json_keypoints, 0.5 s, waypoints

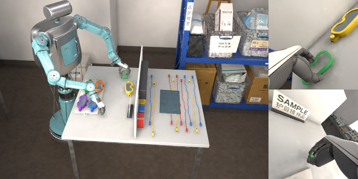R 593 -277 27, 0 0 -100, 92 -39 0, 11, tips 15 32 125, 21 58 126, 4 60 125. L 498 287 26, 0 0 -100, -92 -39 -1, 54, tips 15 -11 125, 20 -80 125, 5 -79 126. Base. Camera 1545 -1636 1483, -35 72 -60, 90 44 1
{"right": {"points": [593.6, -276.8, 146.7, 578.8, -270.8, 26.8, 607.8, -283.1, 26.7], "thumb": [14.5, 32.2, 125.0], "index": [21.4, 57.6, 126.1], "middle": [3.6, 59.6, 125.1]}, "left": {"points": [497.9, 287.0, 145.8, 464.6, 273.0, 25.6, 532.2, 301.9, 26.0], "thumb": [15.0, -10.9, 124.7], "index": [20.4, -79.6, 125.5], "middle": [4.7, -79.3, 125.7]}, "base": [0.0, 0.0, 0.000]}

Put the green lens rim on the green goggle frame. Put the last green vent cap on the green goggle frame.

{"right": {"points": [506.5, -220.2, 186.0, 496.9, -217.3, 66.0, 516.5, -221.5, 66.0], "thumb": [15.5, 42.2, 122.0], "index": [20.4, 49.7, 123.1], "middle": [4.6, 56.7, 124.1]}, "left": {"points": [463.9, 244.6, 173.1, 435.9, 253.3, 53.1, 492.0, 236.4, 53.1], "thumb": [15.2, -19.3, 124.3], "index": [20.7, -75.3, 125.4], "middle": [4.4, -75.8, 125.2]}, "base": [-0.2, 0.1, 0.000]}
